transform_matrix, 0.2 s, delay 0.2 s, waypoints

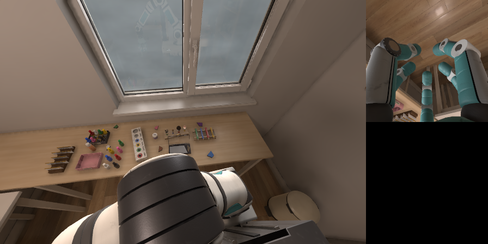R -16 496 224, 0 0 -100, 0 100 0, 41, tips 0 -29 146, 27 -9 147, 17 23 147, -17 23 147, -27 -9 146. Base. Camera 16 176 907, 62 -14 -77, -21 -98 0
matrix: -1.000 0.000 -0.002 -0.016 0.000 1.000 -0.003 0.496 0.002 -0.003 -1.000 0.224; gripper: 0.041; thumb: 0.000 -0.029 0.146; index: 0.027 -0.009 0.147; middle: 0.017 0.023 0.147; ring: -0.017 0.023 0.147; little: -0.027 -0.009 0.146
base: 0.000 0.000 0.000

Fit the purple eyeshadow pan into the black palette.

matrix: -1.000 0.000 -0.001 -0.016 0.000 1.000 -0.001 0.495 0.001 -0.001 -1.000 0.224; index: 0.028 -0.009 0.146; ring: -0.016 0.023 0.147; little: -0.028 -0.009 0.146
base: 0.054 0.015 -0.092
